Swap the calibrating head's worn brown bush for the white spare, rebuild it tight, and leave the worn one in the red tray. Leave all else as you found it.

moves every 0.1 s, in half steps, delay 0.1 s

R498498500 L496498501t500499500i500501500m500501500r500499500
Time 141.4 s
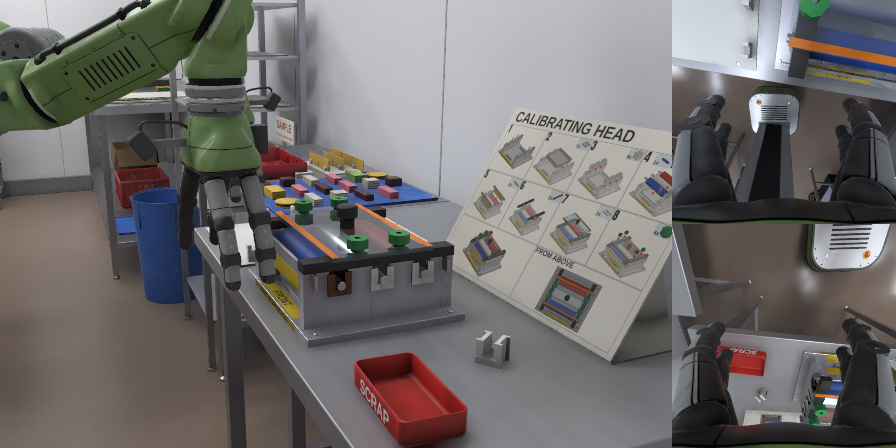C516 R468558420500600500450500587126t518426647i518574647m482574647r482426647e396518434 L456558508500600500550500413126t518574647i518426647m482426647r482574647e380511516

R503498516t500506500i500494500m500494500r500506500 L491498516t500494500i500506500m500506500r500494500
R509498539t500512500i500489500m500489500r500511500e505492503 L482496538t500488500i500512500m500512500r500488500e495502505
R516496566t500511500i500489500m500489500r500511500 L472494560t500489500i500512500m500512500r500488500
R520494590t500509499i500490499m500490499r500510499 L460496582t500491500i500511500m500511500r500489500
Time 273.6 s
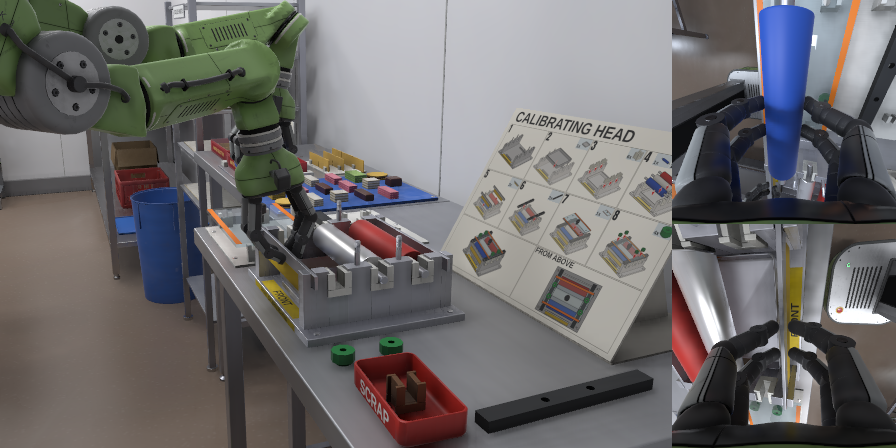C516 R479577484517598507409518463007t518488646i518512647m482512647r482488647e427513414 L461561558481598492590521537036t519526646i518474646m482474646r482526645e410504519

Rt500505500i500495500m500495500r500505500 Li498549470m498549470r498452471
Rt500501499i500499499m500499499r500502499 Li498549470m498549470r498452471
Rt500511494i500485492m500484492r500516492 Li498549470m498549470r498452471
Rt500520488i500471482m500471482r500529482 Li498549470m498549470r498452471
Rt500527484i500464475m500463475r500538474 Li498549470m498549470r498452471
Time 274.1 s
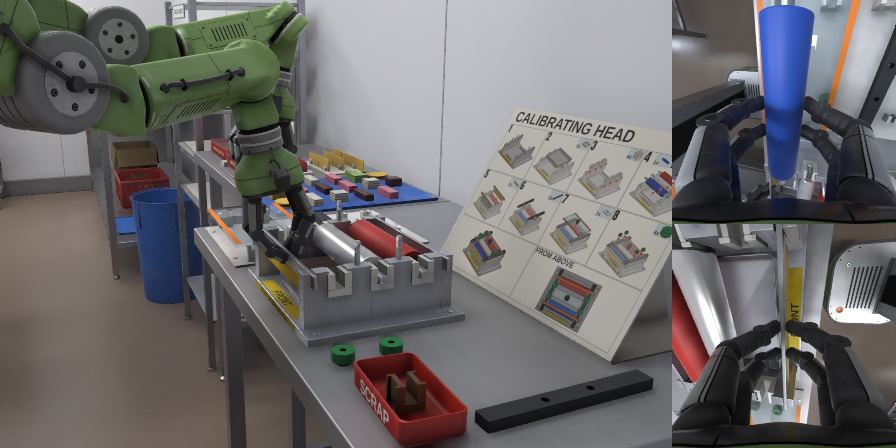C516 R479577484517598507409519463001t518491646i518508646m482508646r482491647e427513414 L461561558481598492590521537036t519526646i518474646m482474646r482526645e410504519

Ri500465476 Li498549470m498549470r498452471
Rm500465476r500536475 Li498549470m498549470r498452471
Li498549470m498549470r498452471
R498494498 L497500496i498549470m498549470r498452471
R498480498 Li498549470m498549470r498452471
R497466496 Li498549470m498549470r498452471
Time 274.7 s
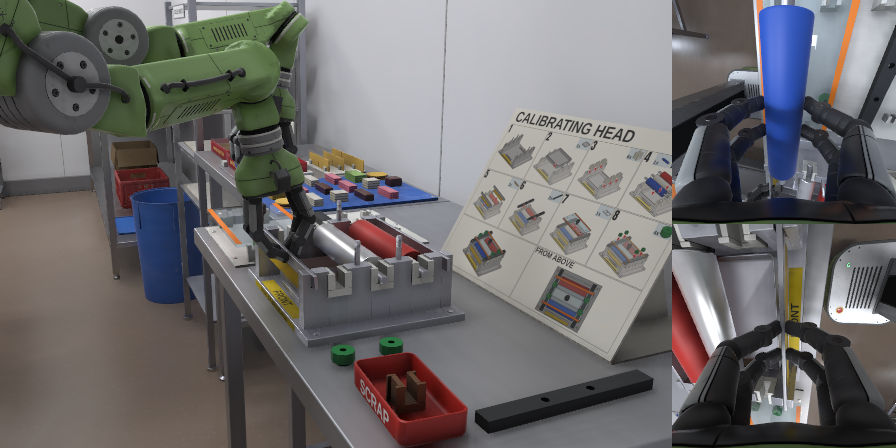C516 R479577484517598507409518463000t518492646i518507645m482507645r482492646e427513414 L461562558481598492590521537036t519526646i518474646m482474646r482526645e410504519

R499460496 Li498549470m498549470r498452471
R500456498e503496504 Li498549470m498549470r498452471
R500448498e503506506 Li498549470m498549470r498452471e502498502
R509450482499500504500e505500507 L504496487i498549470m498549470r498452471
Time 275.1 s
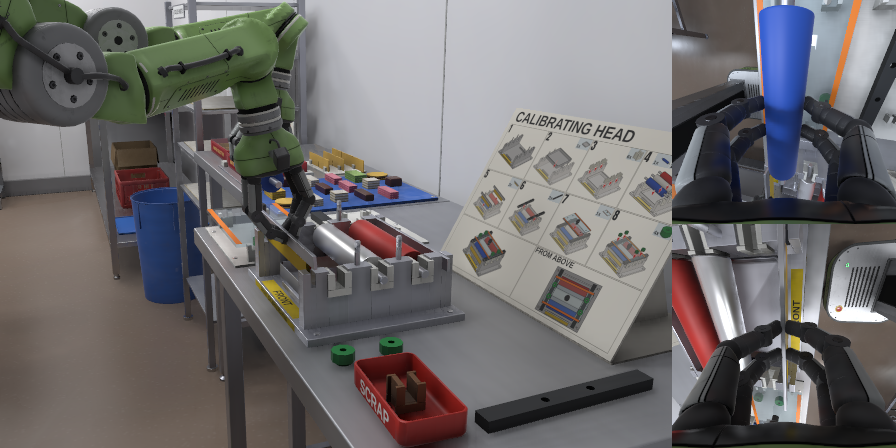C516 R479569484517598507409519463000t518493646i518507645m482507645r482493646e427511414 L461562558481598492590521537036t519526646i518474646m482474646r482526645e410504519

R527462455494500513500e510496508 L512494465i498549470m498549470r498452471e502496498
R542480430491500520500e516496511 L520494440i498549470m498549470r498452471e499504482
R552494414490500524500e523494514 L526496418i498549470m498549470r498452471e498506476
R556498405488500526500e536492518 L532496407i498549470m498549470r498452471e502508475
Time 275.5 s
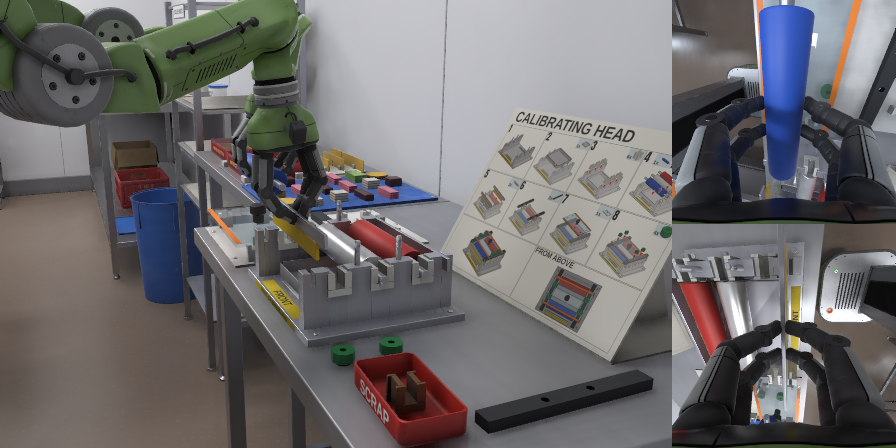C516 R484561475509600504408510463000t518493646i518507645m482507645r482493646e428511415 L464562551481598493590521537036t519526646i518474646m482474646r482526645e409505516

R558500402486500527500e546484520 L534494405i498549470m498549470r498452471e506506477
R558500404488500526500e554480519 L532496403499500496500i498549470m498549470r498452471
R557500407488500524500e559478514 L532496405502500489500i498549470m498549470r498452471e500506486
R554500405491500518500 L530496405505500485500i498549470m498549470r498452471
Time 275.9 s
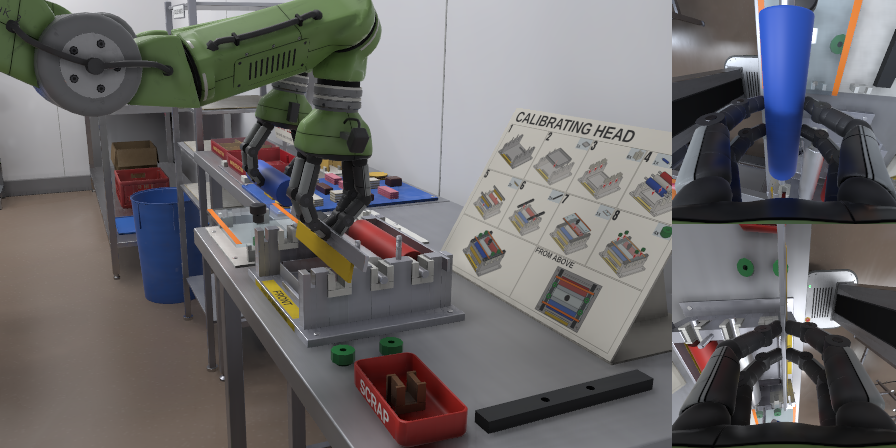C516 R496561455488599496408488463000t518493646i518507645m482507645r482493646e437508419 L471562530482598493591519537036t519526646i518474646m482474646r482526645e410507511

R554500405 L530494403506500479500i498549470m498549470r498452471
R552500403 L527496402508500474500i498549470m498549470r498452471
R552498403 L528496404508500474500i498549470m498549470r498452471
R546498415 L528496406508500474500i498549470m498549470r498452471
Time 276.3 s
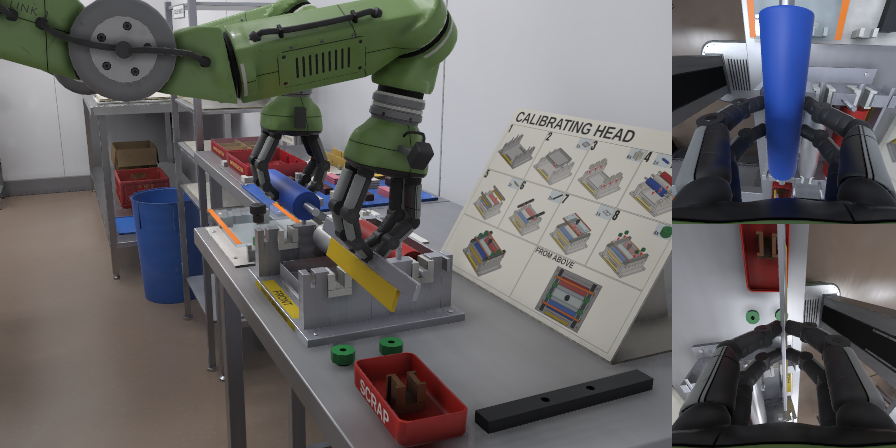C516 R508562434480598493409479463000t518493646i518507645m482507646r482493646e446505418 L479562510496600499592504538036t519526646i518474646m482474646r482526646e405512504

R537500433 L530500407510500476500i498549470m498549470r498452471
R525500457 L525518422507500481500i498549470m498549470r498452471
R512498478 L517542448503500485500i498549470m498549470r498452471
R503498491 L508552474i498549470m498549470r498452471
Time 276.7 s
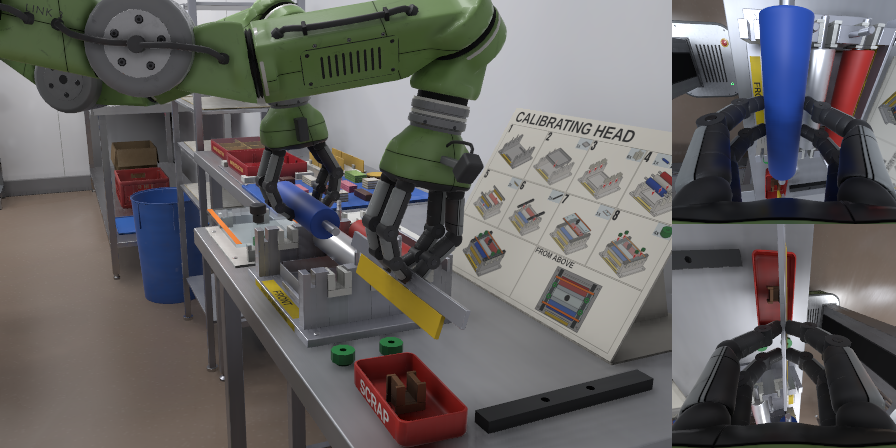C516 R517562420480598493409479463000t518493646i518507645m482507645r482493646e452504415 L486564490512599506592486537036t519526646i518474646m482474646r482526646e404518500

L499544494i498549470m498549470r498452471
L496534501i498549470m498549470r498452471
L496530503i498549470m498549470r498452471
L498526502i498549470m498549470r498452471
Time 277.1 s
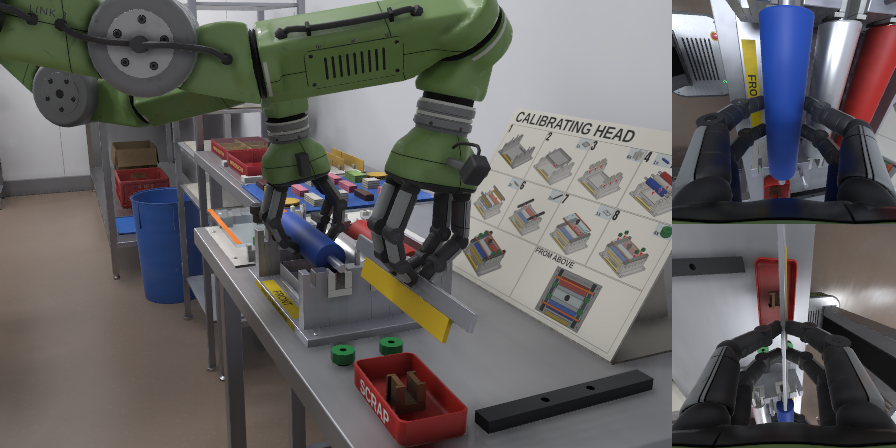C516 R518562418481598493409479463000t518493646i518507645m482507646r482493646e453504415 L487575487515599507591483538036t519526646i518474646m482474646r482526646e403522500

L498522500i498549470m498549470r498452471
L498514500500500498500i498549470m498549470r498452471
L496508501i498549470m498549470r498452471
L496502501i498549470m498549470r498452471
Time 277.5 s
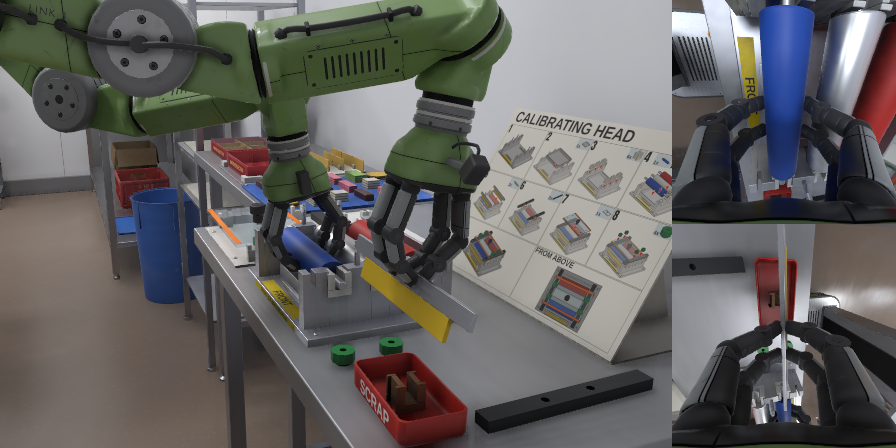C516 R518562418481598492409479463000t518493646i518507645m482507646r482493646e453504415 L487580487515599507591483538036t519526646i518474646m482474646r482526645e402524500

Li498549470m498549470r498452471
Li498549470m498549471r498452471
Li498549470m498549471r498452471
Li498549470m498549471r498452471
Li498549470m498549471r498452471
Li498549470m498549471r498452471
R496494503 Li498549470m498549471r498452471
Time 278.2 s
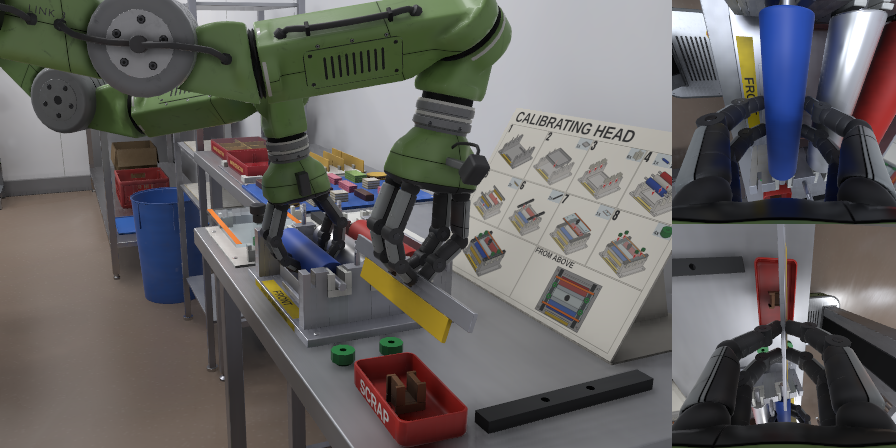C516 R518562418481598492409479463000t518493646i518507645m482507646r482493646e453504415 L487581487516598507591483537036t519526646i518474646m482474646r482526645e402524500

R496492503 Li498549470m498549471r498452471
R496494503 Li498549470m498549471r498452471
Li498549470m498549471r498452471
Li498549470m498549471r498452471
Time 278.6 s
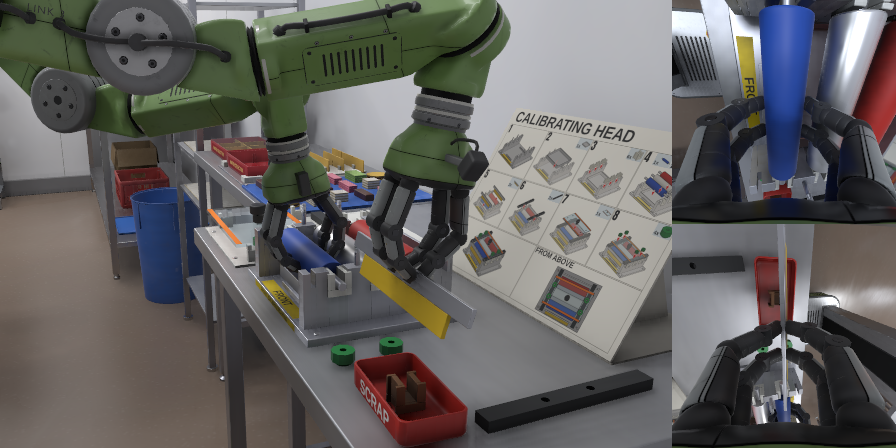C516 R517561419481598492409479463000t518493646i518507645m482507646r482493646e453503415 L487581487516598507591483537036t519526646i518474646m482474646r482526645e402524500

Li498549470m498549471r498452471
L496506503t500480493i499531488m499530488r499470488
L496504503t500498500i500503500m500503500r500497500
Lt500501500i500499500m500499500r500501500
L496504503t500501500i500499500m500499500r500501500
L496504503500502500500t500501500i500499500m500499500r500501500
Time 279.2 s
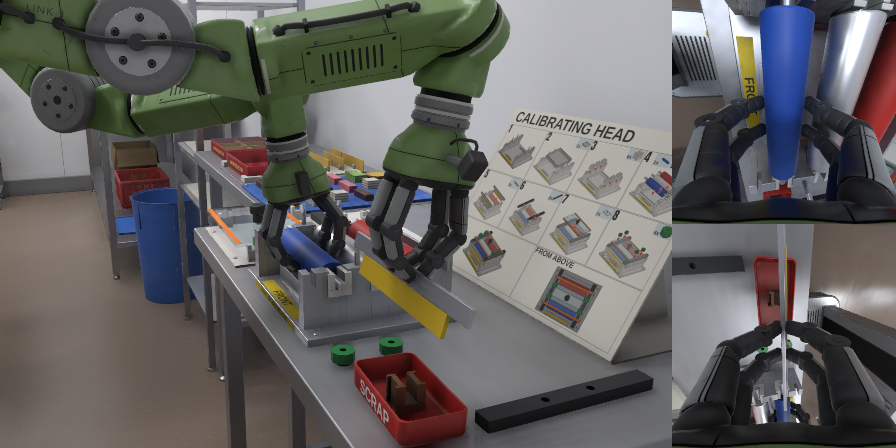C516 R517561419481598493409479463000t518493646i518507645m482507645r482493646e453503415 L487580487516598507591482537041t519528647i518472646m482472646r482528646e402524500

Lt500502500i500499500m500499500r500501500
L494494501500500500500i500499500m500499500
L492478501i500499500m500499500
L492462499
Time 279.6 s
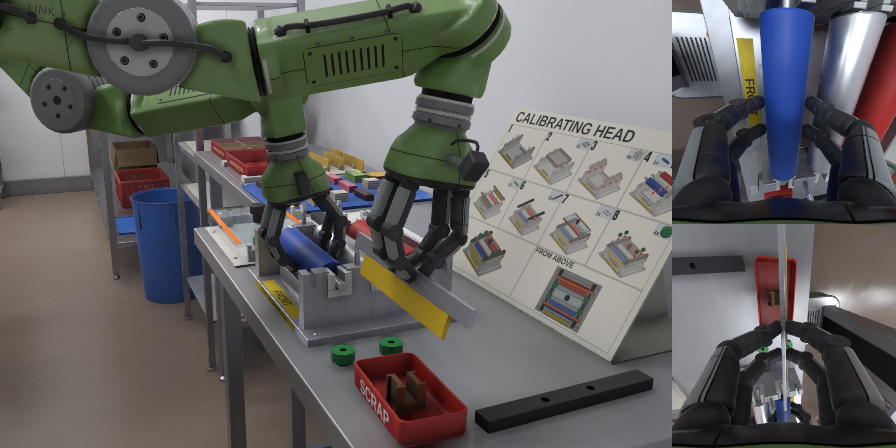C516 R518561419481598492409479463000t518493646i518507645m482507646r482493646e453503415 L487580487516598507591483537044t519530647i518470646m482471646r482530646e402524500

L491452497m500499500r500501500
R492498512 L490444502i500499500
R478498534 L493434516498500502500t500501500m500499500
R464496559502500502500 L501440540499498504500t499499500
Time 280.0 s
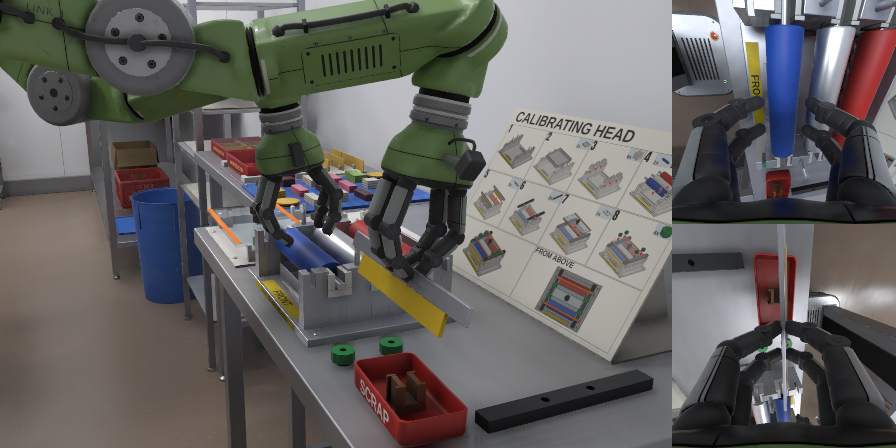C516 R516561421481598492409479463000t518493646i518507645m482507646r482493646e452503415 L485569487516598506591483537045t519531647i518470646m482470646r482530646e401522500

R451496582 L513466573499498506500t500492498i500511498m500511498r500489498
R444496595502500502500 L521488596499500506500t500499500i500501500m500501500r500499500
R442496598 L526496601499500504500t500495499i500506499m500506499r500494499
R442496598506500497500 L526498601499500504500t500484496i500521494m500521494r500479494
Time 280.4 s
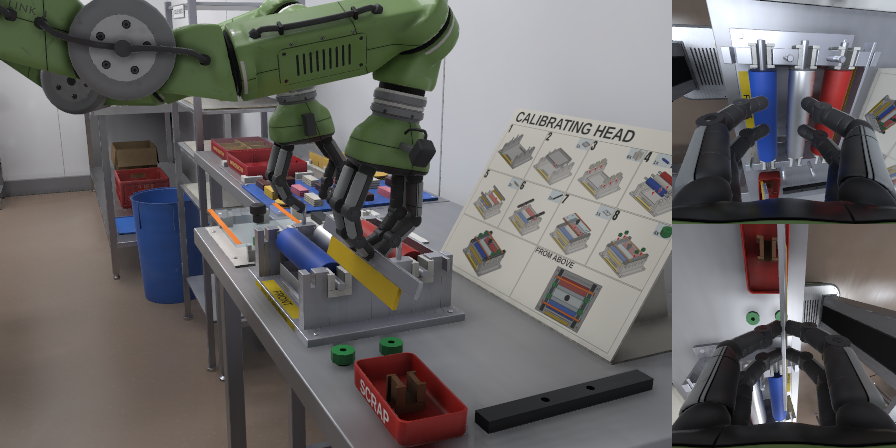C516 R506561439480598493410479463000t518493646i518507645m482507646r482493646e446505418 L489562504512599505592487538037t519527646i518474645m482474645r482526645e405518502

R440496596510500488500 L526498601t500498500i500503500m500504500r500496500
R437496594513502481500 L526498601500500502500t500505502i500494502m500494502r500506502
R437496594514502477500 L524498601501500504500
R437498594514500477500 L524498599501500504500
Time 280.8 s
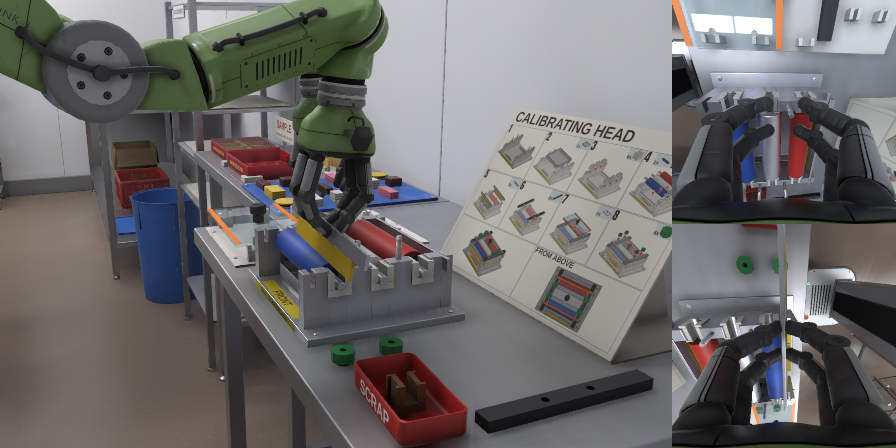C516 R493560460491600500408491462000t518493646i518507645m482507646r482493646e437510419 L495562526509600503592490538031t519524646i518478645m482478645r482522645e414515508

R440498596514500477500e470530491 L526498599500500502500e526488522
R445502589515500479500 L526500601500500502500
R454512571513500481500 L526502603499500504500
R470518548510502488500 L519512598499500504500
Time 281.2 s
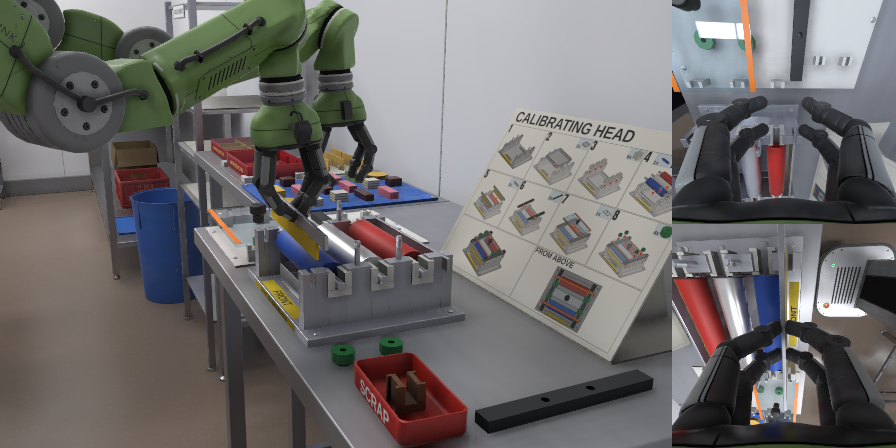C516 R481561480508599509408511462000t518493646i518507645m482507646r482493646e430518417 L501563549506600502592494538037t519527647i518474646m482474646r482526646e424511517

R486516523 L502534589501500504500
R495514505504500497500 L486552580500500502500
R497516496 L476562571500500502500
R499514492503500495500 L472560562500500502500
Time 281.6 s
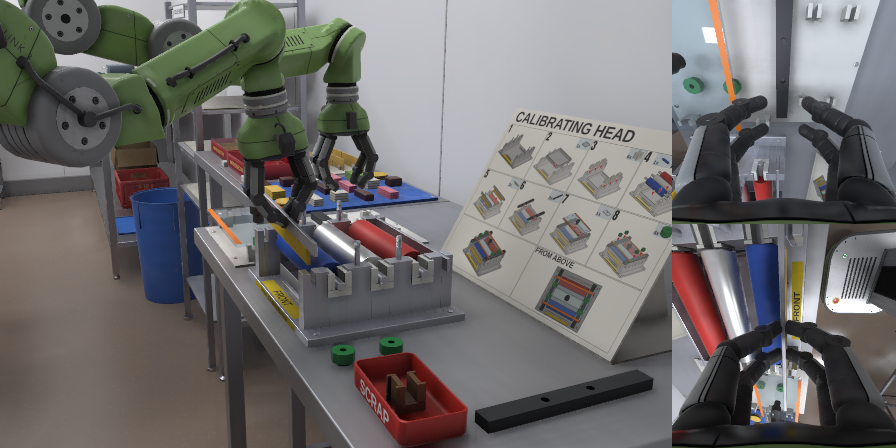C516 R479565485513598512408516463000t518493646i518507645m482507646r482493646e428521416 L500571568502600500593498538037t519527647i518474646m482474646r482527646e432508528

R502508486503500493500i500466478 L478548547500500502500
R502506487502500489500 L485532529
R497514494499502484500 L492516514
R494518501498502480500 L496506503502500500500
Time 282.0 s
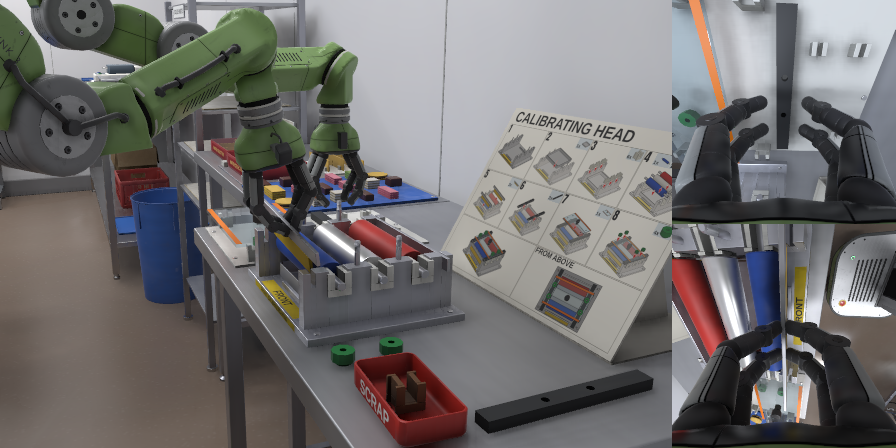C516 R480567483519597513410522464000t518493645i518507646m482507646r482493646e426523413 L496581578501600499593500538037t519527647i518474646m482474646r482526646e433509534

R492522503500500480500
R492520503501500484500
R494514501
R496508499
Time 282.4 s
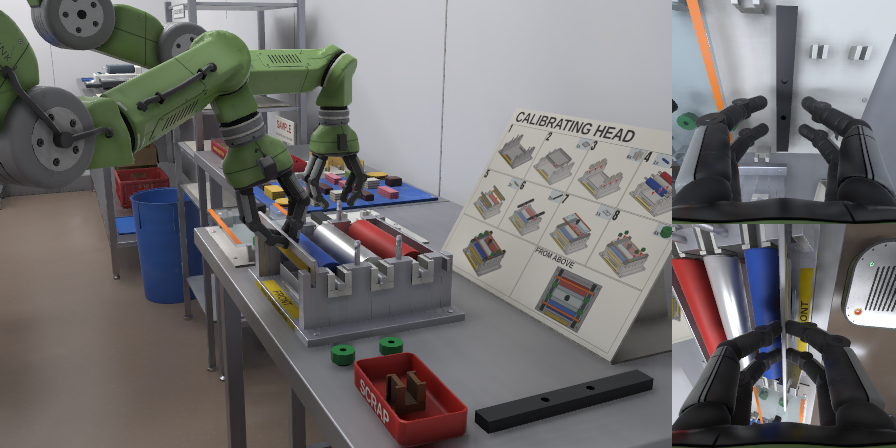C516 R479572484531594512413534464000t518493645i518507646m482507646r482493646e424525409 L496581578500600500593500538037t519527647i518473646m482474646r482526646e433509534

R495506497
R493504495
R491504495
R493504495500500502500
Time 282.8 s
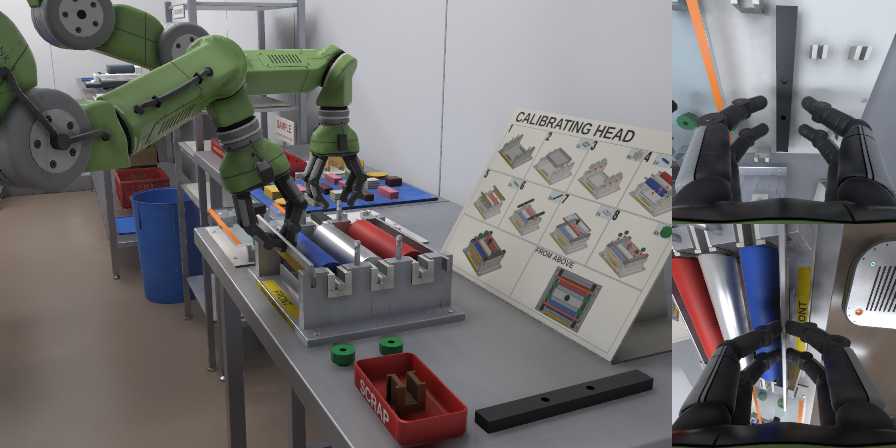C516 R478573484532594513413534464000t518493646i518507646m482507646r482493646e423526408 L496581578500600500593500538037t519527647i518474646m482474646r482526646e433509534

R493502495499500506500
R493504495496500511500 L498498498
R495508497492500514500
R498510498491500518500
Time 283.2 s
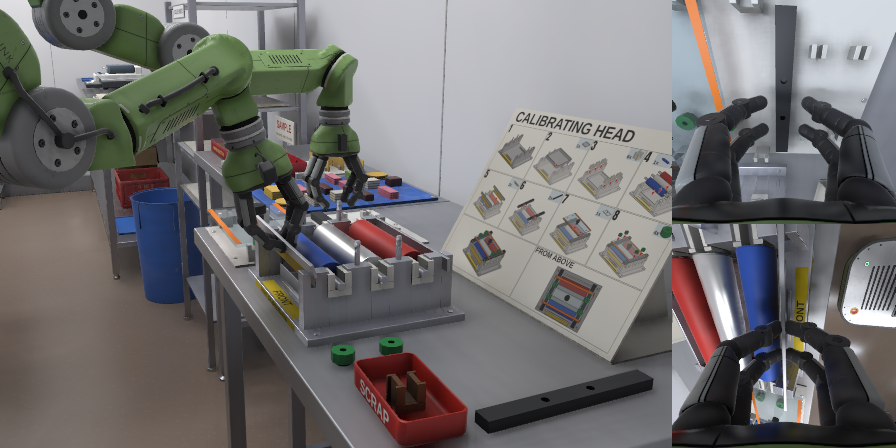C516 R478573484527596511412530463000t518493646i518507645m482507645r482492646e424525409 L496582578500600500593500538037t519527647i518474646m482474646r482526646e433509534

R502510500492500522500
R502508498493500519500
hold
hold
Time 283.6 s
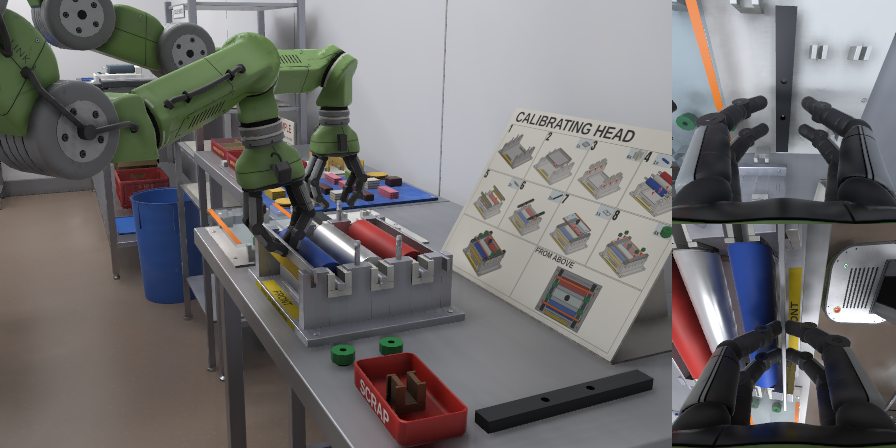C516 R479575484515599506409516462000t518493646i518507646m482507646r482493646e427524415 L496582578501600500593500538037t519527647i518474646m482474646r482526646e432509534

R495500497
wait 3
L498494498
L498492498
hold
